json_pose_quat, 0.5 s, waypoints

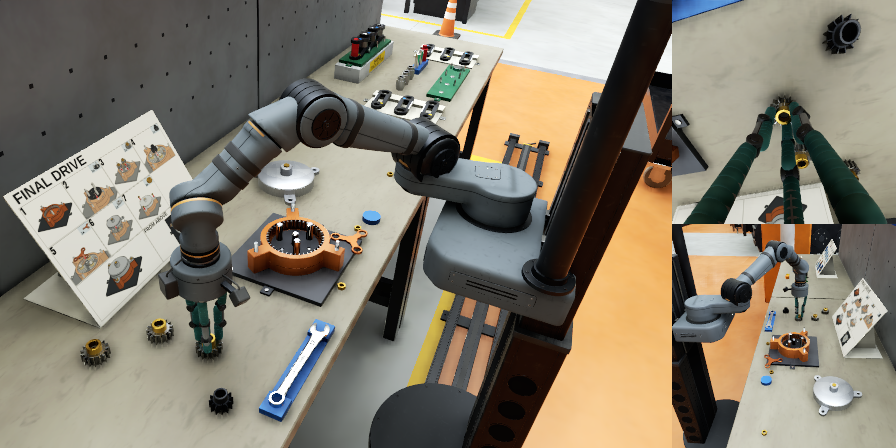R 489 397 36, 0 0 -100, -49 87 0, 26. Base. Camera 59 974 818, 26 -77 -58, -92 -38 8
{"arm": {"position": [0.489, 0.397, 0.036], "rotation": [0.001, 0.251, -0.968, 0.000], "gripper": 0.026}, "base": [0.000, 0.000, 0.000]}

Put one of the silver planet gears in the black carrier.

{"arm": {"position": [0.488, 0.389, 0.056], "rotation": [0.000, 0.251, -0.968, -0.001], "gripper": 0.019}}
